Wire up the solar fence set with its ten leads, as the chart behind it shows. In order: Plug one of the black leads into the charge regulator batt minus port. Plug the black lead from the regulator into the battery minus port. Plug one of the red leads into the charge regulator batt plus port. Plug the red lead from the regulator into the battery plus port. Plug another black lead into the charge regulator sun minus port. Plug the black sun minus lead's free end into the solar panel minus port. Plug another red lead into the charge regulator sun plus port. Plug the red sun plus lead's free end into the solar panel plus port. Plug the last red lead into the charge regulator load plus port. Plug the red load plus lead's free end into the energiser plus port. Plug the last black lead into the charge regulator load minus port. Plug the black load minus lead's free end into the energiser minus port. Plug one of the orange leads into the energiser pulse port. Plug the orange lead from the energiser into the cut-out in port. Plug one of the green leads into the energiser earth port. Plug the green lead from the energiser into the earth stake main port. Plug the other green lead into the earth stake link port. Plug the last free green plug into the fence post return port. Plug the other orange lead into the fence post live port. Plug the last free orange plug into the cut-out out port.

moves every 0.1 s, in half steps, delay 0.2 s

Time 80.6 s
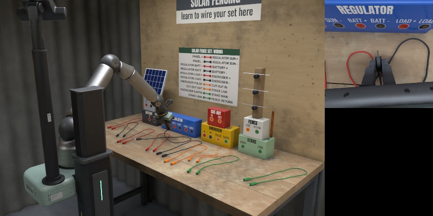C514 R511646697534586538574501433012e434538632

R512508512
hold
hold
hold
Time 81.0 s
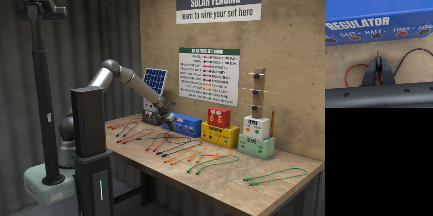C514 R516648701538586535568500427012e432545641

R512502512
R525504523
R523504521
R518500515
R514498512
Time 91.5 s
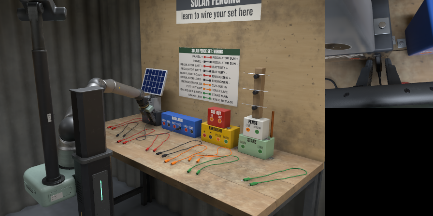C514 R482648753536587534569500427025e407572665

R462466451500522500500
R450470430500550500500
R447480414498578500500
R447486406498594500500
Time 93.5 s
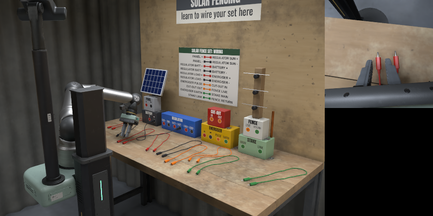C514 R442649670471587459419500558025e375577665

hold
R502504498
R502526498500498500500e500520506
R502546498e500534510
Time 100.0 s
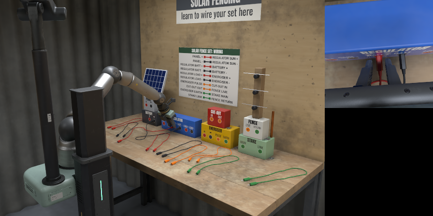C514 R515648717536587534569500427025e431554648

R431472458500542500500
R425482454498566500500e357506541
R413488453498584500500e336540555
R408490451500594500500e338568553
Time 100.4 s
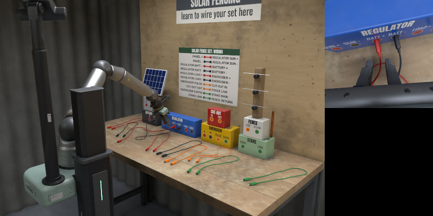C514 R505642709541587527555500416025e417546648

R403494453500600498500e361582544
R399498455498602498500e391584533
R401502455498602500500e421578523
R401504455498602500500
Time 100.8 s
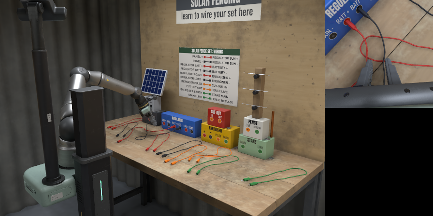C514 R482639698548587491480500402025e378562659

R399508457498602500500
R397512457498602500500
R397514457498602500500
R399516459498602502500
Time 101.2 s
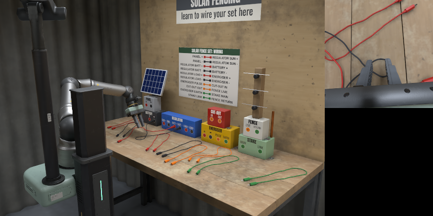C514 R460640688528587460418501443025e370573662

R407522463498602502500e492520504
R421526469498600502500e498520506
R443526480498582502500
R470524489500556502500
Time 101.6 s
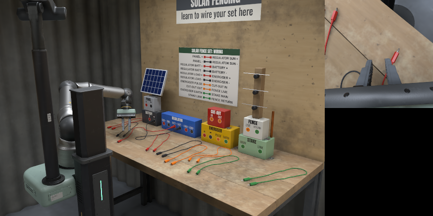C514 R442644680497587451400500507025e368576662

R488518496500532500500
hold
hold
hold
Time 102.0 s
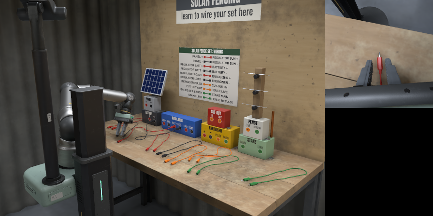C514 R434649677475587457414500550025e369578663

R498524498
R498548498500500502500
R500544498
R500526500
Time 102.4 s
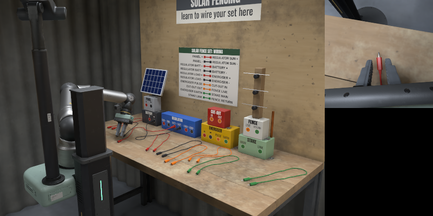C514 R433651677475587457414500551025e369579664

R500510500
R500504500
hold
hold
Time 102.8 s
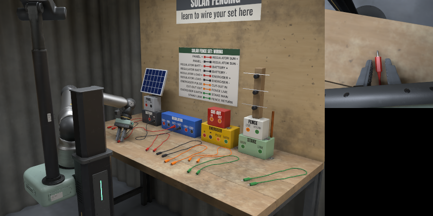C514 R433657677474586457414500551025e370582665

R500500500500500500475
hold
hold
hold
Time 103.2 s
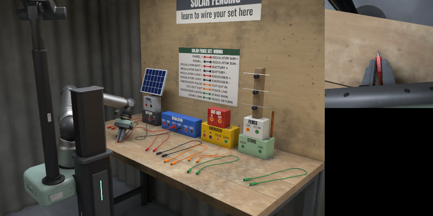C514 R433658676474586457414500551012e370582665

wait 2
R502488500
R502476504500498500500e498496498
R507460518500484500500
R513448534500464500500
R520450557500438500500
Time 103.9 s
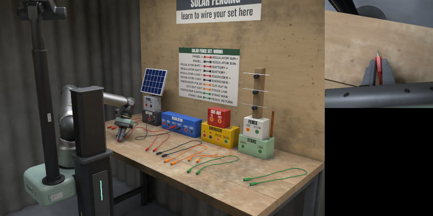C514 R434655677474587457414500550012e370581664

R526460575500416500500
R529472587500404500500e494504500
R529480591502402500500e492506500
R529488593502402500500e490504498
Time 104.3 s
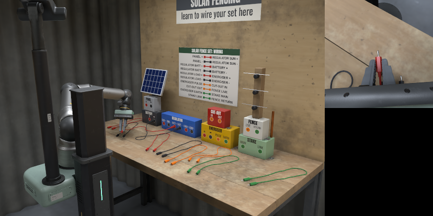C514 R438645689496586450400499508012e370578664

R531492591502402500500
R531496591502402500500
R531498593502402500500
R533502593502402500500
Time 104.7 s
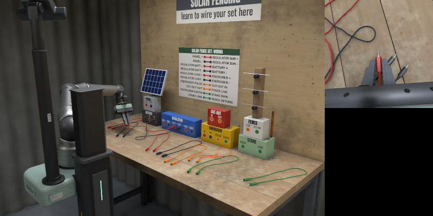C514 R444641709530587461422499438012e369579663

R535506591502402500500
R537508589502402500500e524472497
R539512589502402500500
R543518587502404500500
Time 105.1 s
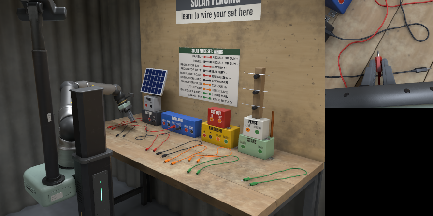C514 R451641729549587492485499401012e370574662

R545520581502412500500
R546524569502436502500
R542526555502460502500
R531524535
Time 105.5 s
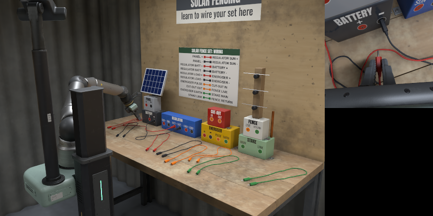C514 R462645751540587528559499419012e390568664

R519516519502496500500
R508508508
hold
R500502498
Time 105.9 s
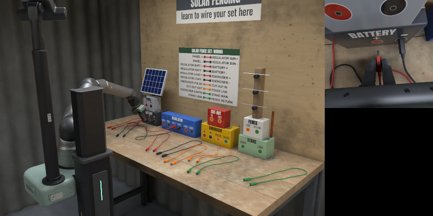C514 R467649758536587534568500427012e398572666

hold
R502500500
R508500506
R516502513
R517502517
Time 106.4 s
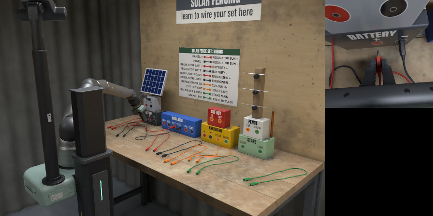C514 R468649758536587534568500427012e398573666

R517500517
R521500521
R529500525
R519500517
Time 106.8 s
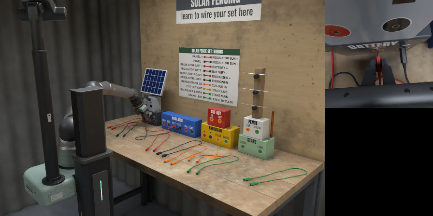C514 R471649761536587533568500427012e403577667

hold
hold
R506502504
R500502500
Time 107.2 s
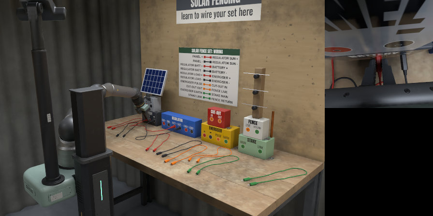C514 R473649763535588532568499427012e407581668

R498500498
hold
R500500498
hold
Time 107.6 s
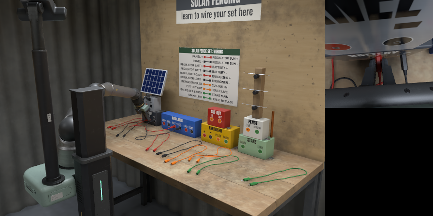C514 R473649763536587534568500427012e405579667

R500500498500500500513
hold
R502500500
R500496502
R498494500
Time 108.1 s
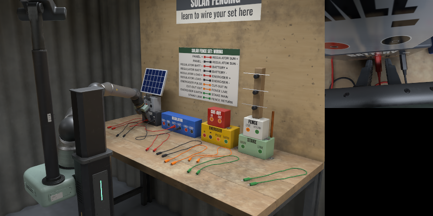C514 R473649763536587534569500427025e405579667

R494490496
R488486488
R475474473500508500500
R463466459500522500500
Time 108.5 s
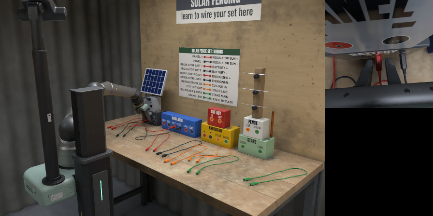C514 R472647762536587534569500427025e405578667

R452468442498550500500
R448478428498578500500e400510499
R447486420500594500500e410532503
R449492416500600500500e434540504
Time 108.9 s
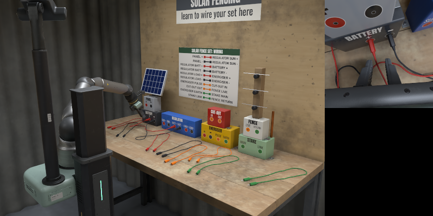C514 R462641749546587519538500408025e386571665

R451498412498604500500
R451502412498604500500
R455508413498604500500
R457510411498604500500
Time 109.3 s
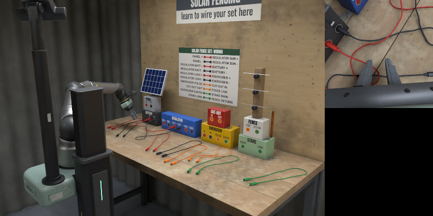C514 R451639730546587482463501407025e375578665

R457514411498604500500e506518508
R459520413498604500500e506514506
R464528423498602502500e514512506
R472528435498598502500
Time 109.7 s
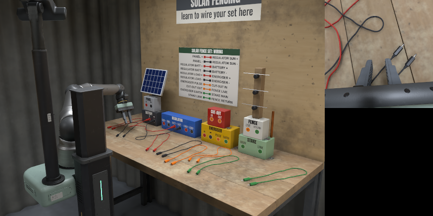C514 R443642713524587457413501451025e375581666

R483526459498576500500
R493522482498550500500
R498514494498526502500
hold
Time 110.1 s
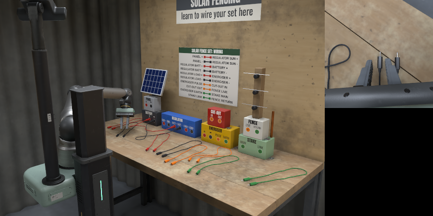C514 R438647702494587451401500513025e378582667

hold
R498526498500498500500
R498548498
R498544500
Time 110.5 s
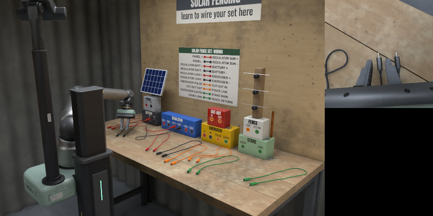C514 R438649701490586451402500520025e380583668

R500526500
R500512500
hold
hold
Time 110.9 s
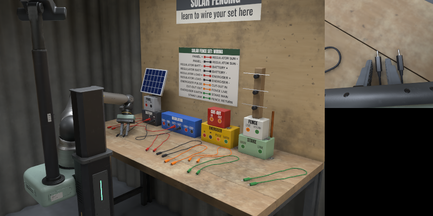C514 R437657701490586451402500519025e380587668

R500500500500498500475
hold
hold
hold
hold
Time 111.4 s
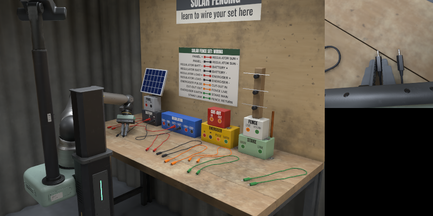C514 R437657701490586451402500519012e380587668

hold
R502490500
R504478500500498500500
R512462502500484500500
R524450507500464500500e492482494
R546448511502438500500e488482494
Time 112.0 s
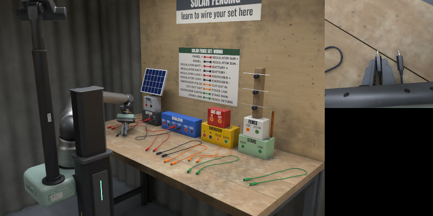C514 R438655701491586451402500518012e380586668

R566454514500414500500
R578466514500404498500
R582476515500402498500
R584486517500400500500
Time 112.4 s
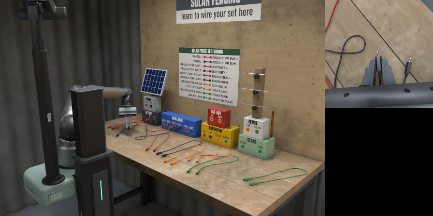C514 R447645703513587452404499473012e378581667

R585492519500400500500e489456482
R587498519502400500500e505446480
R585504521502400500500
R585508523502400500500
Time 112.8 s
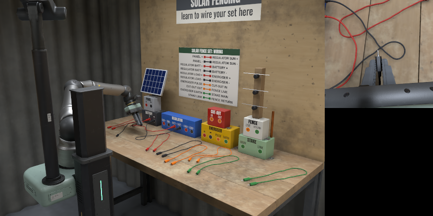C514 R466641707542587474448499414012e375573663

R581512525502402500500
R575516526502410500500
R569518530502416500500
R561520534502434500500
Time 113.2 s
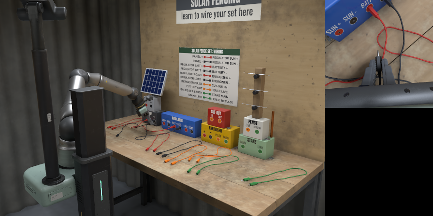C514 R484642712548587510521499402012e389556657

R553520536502456500500
R537520531502476500500
R523516519
R510508510
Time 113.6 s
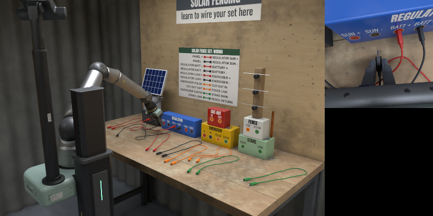C514 R498647720538587532566499425012e416549651

R502504502
hold
hold
R506500508
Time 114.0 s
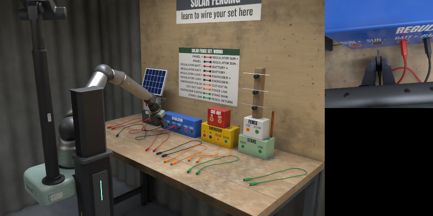C514 R501649722536587534568500427012e421552651

R514500514
R518500515
R517500517
R521500521
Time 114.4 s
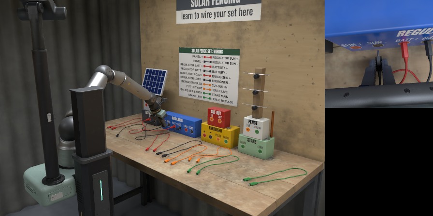C514 R502649724536587534568500427012e421554652

R525500523
R519500519
hold
hold
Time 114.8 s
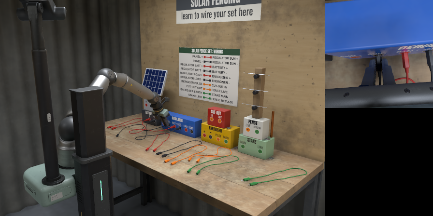C514 R506649727535588533568500427012e424559654

R504500506
R498500500
R498500500502500498500
hold
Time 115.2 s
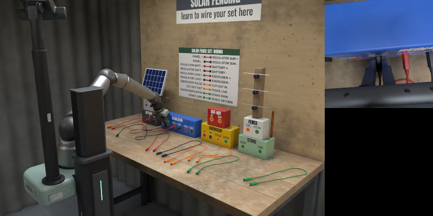C514 R506649727536587534568500427012e424558654

hold
R500498500500500500513
R500498502
R500498500
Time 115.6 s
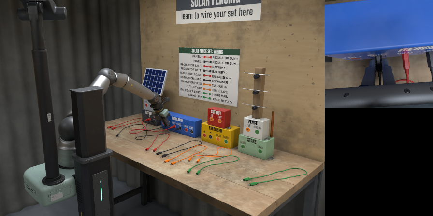C514 R506649727536587534568500427014e424558654

R500496498
R494488494
R484482487
R465472477500508500500
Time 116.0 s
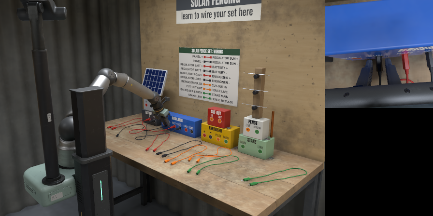C514 R506648727536587534568500427025e424558654

R445464466500520500500
R423470462500544500500
R411482459498568500500
R399490465498584500500
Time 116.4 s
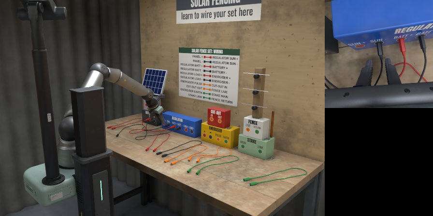C514 R497642721540587530559500420025e415550652

R393492467500594500500
R389496468500600498500e375590530
R387502472498602498500e407592525
R387506476498600500500e445578520
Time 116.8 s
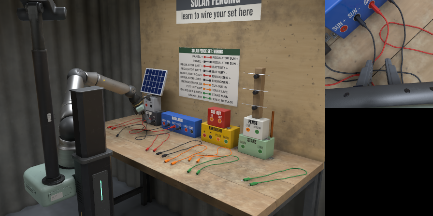C514 R475639713549587500499501400025e383558658

R389510476498600500500
R387514478498600500500
R387518480498600500500
R399524481498600502500
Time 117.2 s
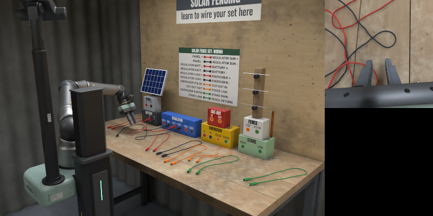C514 R450641707536587466430501428025e368574662

R412530485498596502500
R440528492498578502500e518524513
R468524497498554500500
R488518498500530500500
